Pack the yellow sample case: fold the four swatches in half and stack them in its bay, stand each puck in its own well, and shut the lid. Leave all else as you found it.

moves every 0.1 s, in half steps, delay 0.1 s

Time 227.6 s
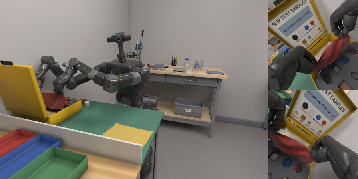C516 R333586532498600493467493406000t516547621i522555624m504555624r487552622l473554610e361592610 L373587518485599502559507581000t515460623i521446626m504448624r488453622l472451609e465565505

R493518473498500502500 L493518471498500502500
R494516475496500502500 L494516475498500504500
R496514479496500502500 L496512479
R496512479496500502500 L498512480496500504500
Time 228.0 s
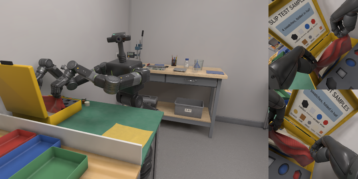C516 R331590526497600491468491406000t516547621i522555624m504555624r487552622l473554610e362594608 L371591513483599501559509580000t515460623i521446626m504448624r488453622l472451609e466567504

R496510481496500502500 L498510482
R497508486496500502500 L497508486496498502500
R501504492 L499504492498498502500
R502500498498500502500 L500500498
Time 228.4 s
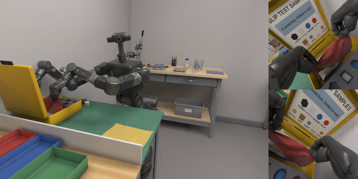C516 R330592523496599489468488406000t516547621i522555624m504555624r487552622l473554610e363595608 L370593509482598498558512581000t515460623i521446626m504448624r488453622l472451609e466568503

hold
hold
hold
hold
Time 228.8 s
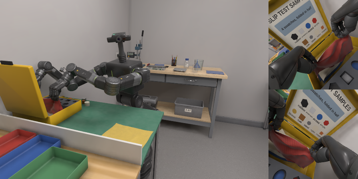C516 R330592523496599488468488406000t516547621i522555624m504555624r487552622l473554610e363595608 L370593509482598498558512581000t515460623i521446626m504448624r488453622l472451609e466568503

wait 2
R502496500 L504496502
R504488502 L503492506
R506478503502500500500 L503486510502502498500
R506472505 L502482516504502498500
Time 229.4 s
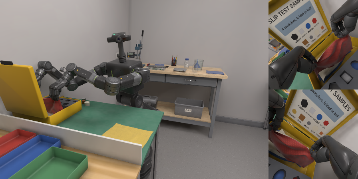C516 R330591523496599489468488406000t516547621i522555624m504555624r487552622l473554610e363594607 L370592510482598499558511580000t515460623i521446626m504448624r488453622l472451609e466568504

R505472507502500498500 L504482519504500498500
R505474509 L506486523502500498500
R505478509502500500500 L507490527502500498500
R505482509502500500500 L509496533502500498500
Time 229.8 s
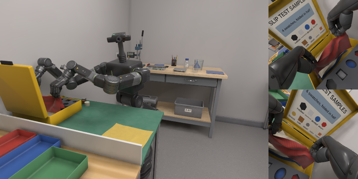C516 R331586525496599490468490406000t516547621i522555624m504555624r487552622l473554610e362591607 L371589516484599501559509581000t515460623i521446626m504448624r488453622l472451609e464566505

R505486509 L510498535502500498500e493496507
R505488509502500498500 L509502529
R505494507 L508502521
R504506500502500500500 L506514505
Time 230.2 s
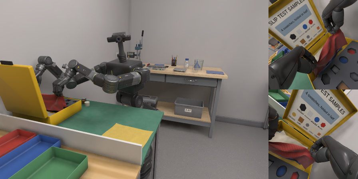C516 R331584527497600491467491406000t516547621i522555624m504555624r487552622l473554610e361590607 L372590521484599502559508581000t515460623i521446626m504448624r488453622l472451609e463566506

R502518496 L503522490
R501522492 L502524480498500502500
R501520492498500502500 L502518478
R501516492 L500512480498500504500
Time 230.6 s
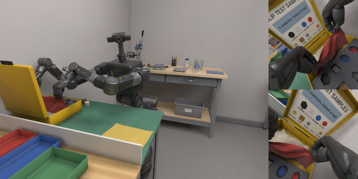C516 R331589525497600491468491406000t516547621i522555624m504555624r487552622l473554610e362592607 L372595518484599501559509581000t515460623i521446626m504448624r488453622l472451609e465569505

R499514492496500502500 L498508480496500504500
R499512490 L498506480
R499510492496500502500 L500504480498500502500
L501502488498498502500
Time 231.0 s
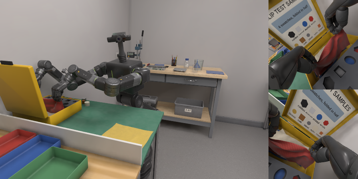C516 R330592523496599489468489406000t516547621i522555624m504555624r487552622l473554610e363594607 L371597514482598499559511580000t515460623i521446626m504448624r488453622l472451609e466571504

hold
R502496500 L502496502
hold
hold
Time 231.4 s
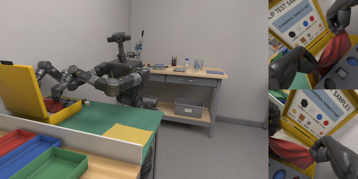C516 R330592523496599488468488406000t516547621i522555624m504555624r487552622l473554610e363594608 L371597513482598498558512581000t515460623i521446626m504448624r488453622l472451609e466571504

hold
hold
hold
hold
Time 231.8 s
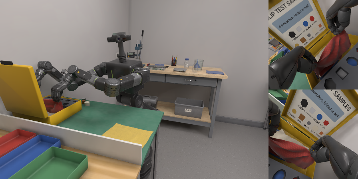C516 R330592523496599489468488406000t516547621i522555624m504555624r487552622l473554610e363594608 L371597513482598498558512581000t515460623i521446626m504448624r488453622l472451609e466571504

R502502496 L503502494
R501506492498500502500 L501506488498500502500
R499512488496500502500 L500510484
R497514486496500502500 L498510484498500504500
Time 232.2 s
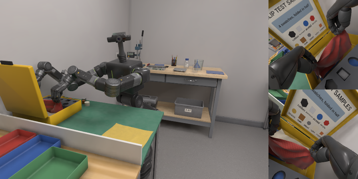C516 R330594521495599487468486406000t516547621i522555624m504555624r487552622l473554610e363595607 L371598511481598497558513581000t515460623i521446626m504448624r488453622l472451609e467571503

R498514484496500502500 L498510484496500504500
R498514484496500502500 L498512482496500504500
R498516484494500501500 L498512480496500504500
R496518481494500501500 L496514479496498504500
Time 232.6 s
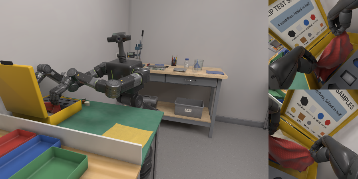C516 R329597518495599484468483407000t516547621i522555624m504555624r487552622l473554610e365597607 L369601507479598495557517580000t515459623i521446626m504448624r488453622l472451609e468573503

R496520481494500503500 L496516479496498504500e504504498
R496520481494500503500 L496518479496498504500
R496520481494500503500 L496516478495500506500
R498520482494500501500 L496518479495500506500
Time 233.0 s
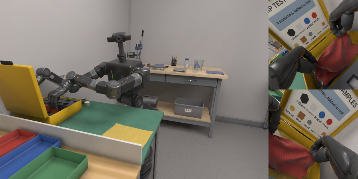C516 R327602514493598480468479408000t516547621i522555624m504555624r487552622l473554610e366600606 L368605503477597492556521580000t515459623i521446626m504448624r488453622l472451609e469575502

R498522482494500501500 L496518478493498505500
R498520484494500503500 L496516479494498503500
R495520485494500503500 L496516479494500503500
R495520485494500503500 L496518481496500504500
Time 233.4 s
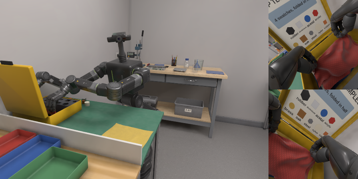C516 R326607510492597476469474409000t516547621i522555624m504555624r487552622l473554610e368602605 L366609498474596487555525580000t515459623i521446626m504448624r488453622l472451609e469577502

R497522486494500501500 L498518482496500504500
R499520486494500501500 L498516484495498506500
R499516486494500503500 L498514484495498506500
R499514488 L497514486496500504500
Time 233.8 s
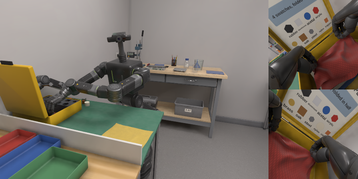C516 R325611507490595471469470410000t516547621i522555624m504555624r487552622l473554610e370604605 L365613494471594484554530579000t515459623i521446626m504448624r488453622l472451609e470580502

R499514490496500502500 L499512488496500504500
R499512492496500502500 L499510490
R500506496 L501506494498500502500
hold
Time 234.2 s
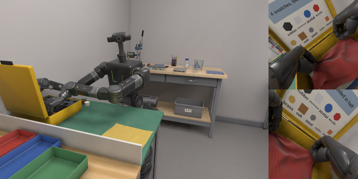C516 R324614505490595469470468410000t516547621i522555624m504555624r487552622l473554610e371605605 L364615492470594482553532578000t515459623i521446626m504448624r488453622l472451609e470581503

hold
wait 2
R504494502 L502494500
R504490502t501505498i499494498m500498499r500501500l499501500 L504490502t501486495i500510496m500502499r500498500l500498500
R504484504t500493502i499503500m500505500r500508500l499508500 L504482504t500498499i500500498m500495500r500492500l499491501
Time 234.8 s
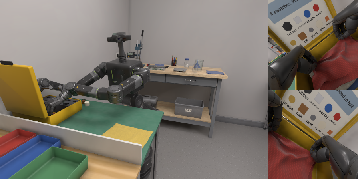C516 R324614505490595469470468410000t516547621i521556625m504555624r487552622l472555610e370605605 L364615492470594482553532578000t516459623i521446626m504447624r488452622l472450609e470581503

R503476506t499488504i499504501m500504501 L505476507t500503501i500498499m500496501l500493500
R505466509504500498500t499481504i500509501m500510501r501508499l500511500 L505466509502500498500t499511501i500491499m500490501r500488500l500487500e494478497
R507458511508500497500t499490502i500504501m500503501r500504500l501504500 L507460511507500495500t500508502i500495500m500496501r500494500l501494500e494470497
R512450515513500495500t500490500i500507500m500507500r500508500l501507500 L511450515511502491500t500510500i500492500m500493500r500491500l500492500
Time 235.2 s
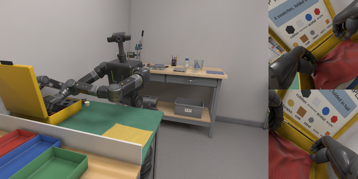C516 R325608507491595472469470410016t515532625i521562626m504563625r488561621l472565610e369603604 L365609494471594484554530579012t515467624i521440625m504439625r488441622l472438609e470577502

R518444522517500496500t500499500i500501500m500501500r500503500l500501500 L516444524515502489500t500503500i500498500m500498500r500496500l501497500
R525444529519500494500t500494500i500506500m500506500r500507500l500506500 L523442531515502489500t500506500i500493500m500493500r500492500l500492500
R529446531519500494500t500498500i500502500m500502500r500502500l500502500 L529446533515504489500t500502500i500498500m500498500r500497500l500497500
R533454530517500494500t500493500i500507500m500507500r500507500l500507499 L533456528513504489500t500507500i500493500m500493500r500493500l500493500
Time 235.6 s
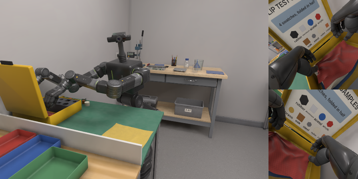C516 R329598512494598483468483407025t515527624i521567625m504567625r488568621l472570610e366596603 L369599500478597494557518580023t515472624i521434625m504434625r488434622l472432610e470571501

R534462526515500495500t500489500i500511500m500511500r500511500l500511499 L534464524513502491500t500511500i500490500m500489500r500489500l500489500
R522480516t500484500i500516500m500515500r500513500l501513500 L523480514t500515500i500485500m500484500r500485500l501488500
R509490507t500484500i500515500m500515500r500514500l500515500 Lt500517500i500483500m500483500r500483500l500484500
Rr500510500 L502498500500500498500r500489500
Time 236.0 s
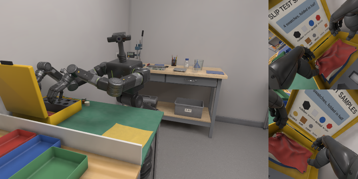C516 R333593516496599490468489406055t515512624i521582626m504582625r488581622l473584610e365593602 L374594503482598500558511581052t515487624i521419625m504419625r488419622l472418610e471569500

Li500494500l500494499
Ll500498499
Rr500501500 B499501501
B494506510
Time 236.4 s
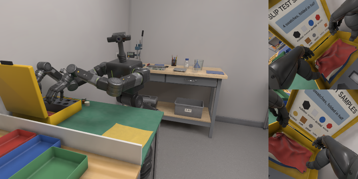C516 R333593516497599490468489406065t515507624i521586626m504587625r488587622l472589609e365593602 L373594503483599500558510581065t515494624i521413625m504413625r488413622l473414610e471569500

B484515524
R510494499 B472524541
B463532554
B456537564
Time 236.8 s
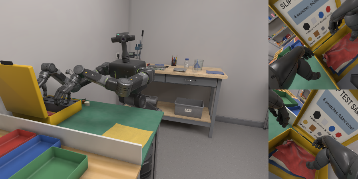C516 R358593503498599489478489403065t515507624i521586626m504587625r488587622l472589609e380593592 L399594494483599498549510586065t515494624i521413625m504413625r488413622l473414610e497569501

B454539568
B453540569
L496500504 B456538566
B462532557
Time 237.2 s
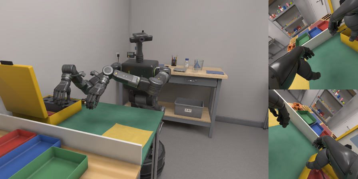C516 R407593485500599489497489401065t515507624i521586626m504587625r488587622l472589609e411593577 L449594485483598495532510594065t515494624i521413625m504413625r488413622l473414610e542569511

B470525545
B480517529
B492507512
hold
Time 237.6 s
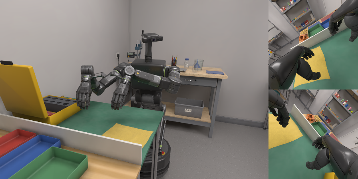C516 R432592481500599489507489401065t515507624i521586626m504587625r488587622l472589609e427593572 L474594484483598493522511597066t515494624i521413625m504413625r488413622l473414610e563569519

hold
R508498499500502500500t500501500r500497500l500497500 L507498493500502500500t500499500i500501500r500503500l500500499 B499501501
R524492498500504500500t500507500i500497500m500498500 L522492486500506500500t500493500i500504500m500502500l500500499
R533492495500506500500t500502500i500498500r500498500 L528492479500508500500t500497500i500503500r500502500l499497499
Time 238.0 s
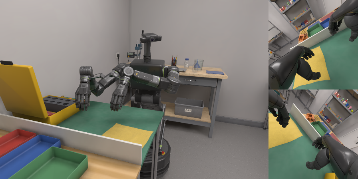C516 R432593480501599490505490401063t515508624i521586626m504587625r488585622l472586609e428593571 L474594482484599494524510596063t515492624i521414625m504413625r488415622l473416611e565569519

R527496491500508498500t500504500i500498500r500499500 L523498474500508498500t500495500i500503500r500501500l499498499
R519504488502510498500t501511499i500494499m500496499 L517504470500508496500t501489499i500507500m500504499l499497498
R521506488502508498500t500502500i500499500m500499500 L517504470500508498500t500501500i500501500m500502500
R527504491500508498500t500497500m500499500 L523502470500508498500t500503500i500499500l499497498
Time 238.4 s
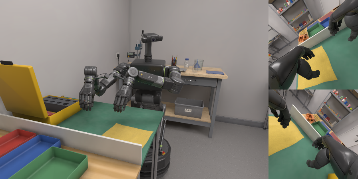C516 R437594477501600491499491400050t515517624i521581625m504583625r488584622l472586609e431593569 L478595476486599495530509595050t516484624i521420625m504417625r488416622l473417611e569569518

R529502491500508498500 L525502470500508498500l499497498
R529504489502510498500t500496500 L525502468500508498500i500498500l499497498
R527506487502508498500t500499500 L525506468500510498500l499497498
R527510487500508498500 L526510466500510498500l499496498
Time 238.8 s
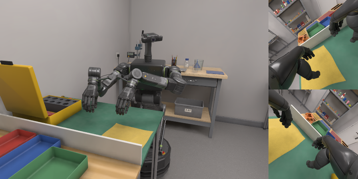C516 R443595475502600491493492401058t515510624i521583626m504583625r488584622l472586609e434593567 L483596470487599496536508593058t515489624i521417625m504417625r488416622l473418611e572570518

R529510487500508498500 L525510468500510498500l499496498
R529514489502508498500 L525512468500508498500l499496498
R529512489502508498500 L527512471500508498500
R529514487500508498500 L525514470500508498500l499497498
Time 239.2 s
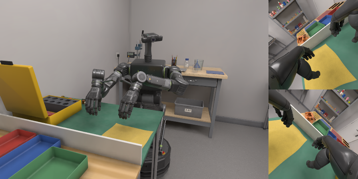C516 R448598472503600492487493401058t515510624i521583626m504583625r488584622l472586609e438594565 L488599463489599498542507590058t515489624i521417625m504417625r488416622l473417611e575571518

R527516487500508498500 L525514470500508498500l499497498
R527520489500508498500 L525518472500506498500l499497498
R527520489500506498500 L525518474500506498500l499496498e512502501
R527520489502506498500 L525520476500506498500l499496498
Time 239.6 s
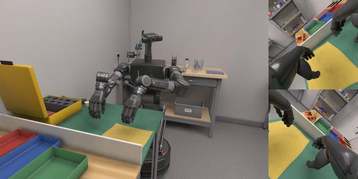C516 R454603469505600492482493402058t515510624i521583626m504583625r488584622l472586609e443596563 L493603457490599499547506588058t515489624i521417625m504417625r488416622l473418611e577573518

R525520489502506498500 L523518476l499496498
R525520491 L522520480500504498500
R525522491500504498500 L522520480500504498500
R521522490 L522520482500504500500
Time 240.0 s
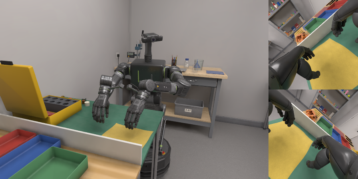C516 R460608466506600494478495403058t515510624i521583626m504583625r488584622l472586609e447597562 L498608451492600499550505586058t515489624i521417625m504417625r488416622l473417611e579574518

R521522490500502500500 L520520484500504500500
R521520490500502500500 L520522484
R521520492 L520522486
R519520492 L519520490500502498500
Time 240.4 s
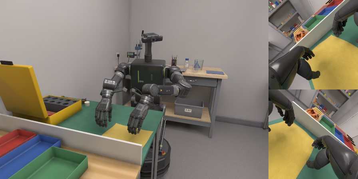C516 R464612464506600494477495403058t515510624i521583626m504583625r488584622l472586609e450598561 L502612448492600500551505586058t515489624i521417625m504417625r488416622l473417611e580576518

R517522492500502500500 L517518492
R517522494 L517520492
R519524494502500500500 L519524492
R517524494 L517526494
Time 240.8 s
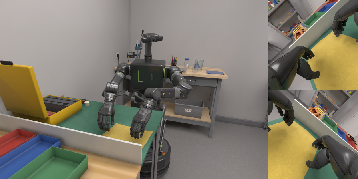C516 R467617462506600495476496403058t515510624i521583626m504583625r488584622l472586609e453599560 L506617446492600500552504585058t515489624i521417625m504417625r488416622l473417611e582578518

R513526495 L513526495
R506526499 L508524497500500500500
R504524500 L504522500
R502520500 L500522502
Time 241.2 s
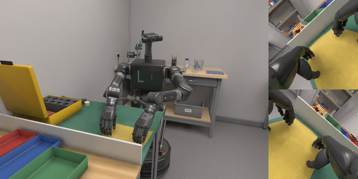C516 R469624461506600495477497403058t515510624i521583626m504583625r488584622l472586609e455600561 L508624445492600500552504585058t515489624i521417625m504417625r488416622l473417611e582581519

R500518502 L500518504
R500510504 L500510502
R500504504
hold
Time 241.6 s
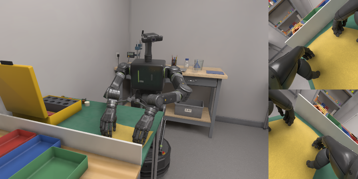C516 R469625461506600495477496403057t515511624i521583626m504583625r488584622l472586609e455601561 L508625445492600500552504585058t515489624i521417625m504417625r488416622l473417611e582582519

hold
R498504500t500502500i500499500r500495500l500495500 Lt500497500i500502500m500501500r500505500l499497498
R498504498498500500500t500507500i500497500m500498500r500494500l500494500 L498504500t500492500i500504500m500502500r500506500l499503498
R498504498t500501500i500500499m500499500r500496500l500496500 Lt500499500i500501500m500501500r500504500l499497498
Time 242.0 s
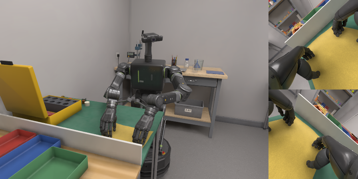C516 R469625461506600495477496403058t515510624i521582626m504583625r488581622l472582609e456600561 L508625445492600500552504585057t515489624i521418625m504417625r488420622l473418611e581582519

R496504498t501508500i500497500m500498500r500497500l500498500 L496504498t500492500i500503500m500502500r500503500l500502498
R496504496t500501500m500498500r500499500 L496504496498500502500t500499500m500502500r500501500l500496499
R496504496t500501500i500495500m500495500r500497500l500497500 L496504496t500496500i500501500m500501500r500503500l500504500
R496504496i500495500m500495500l500498500 L496504496t501489500i500504500m500502500l500504500
